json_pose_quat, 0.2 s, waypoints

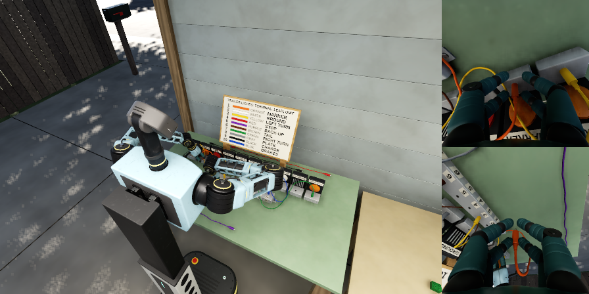R 351 22 150, 18 26 -95, -90 43 -5, 4, tips 19 -10 131, 19 10 131, -19 11 131, -19 -11 131. L 569 249 54, 31 -10 -95, 40 91 3, 19, tips 19 18 131, 19 -18 131, -19 -18 131, -19 18 131. Base. Camera -316 -518 1154, 63 42 -66, 49 -87 -9
{"right": {"position": [0.351, 0.022, 0.150], "rotation": [0.148, -0.530, 0.833, 0.063], "gripper": 0.004, "thumb": [0.019, -0.010, 0.131], "index": [0.019, 0.010, 0.131], "middle": [-0.019, 0.011, 0.131], "ring": [-0.019, -0.011, 0.131]}, "left": {"position": [0.569, 0.249, 0.054], "rotation": [0.164, 0.206, 0.965, -0.018], "gripper": 0.019, "thumb": [0.019, 0.018, 0.131], "index": [0.019, -0.018, 0.131], "middle": [-0.019, -0.018, 0.131], "ring": [-0.019, 0.018, 0.131]}, "base": [0.000, 0.000, 0.000]}

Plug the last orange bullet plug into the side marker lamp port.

{"right": {"position": [0.373, 0.036, 0.165], "rotation": [0.154, -0.485, 0.859, 0.057], "thumb": [0.019, -0.010, 0.132], "index": [0.019, 0.010, 0.132], "middle": [-0.019, -0.023, 0.110], "ring": [-0.019, 0.023, 0.110]}, "left": {"position": [0.561, 0.253, 0.093], "index": [0.019, -0.017, 0.131]}}
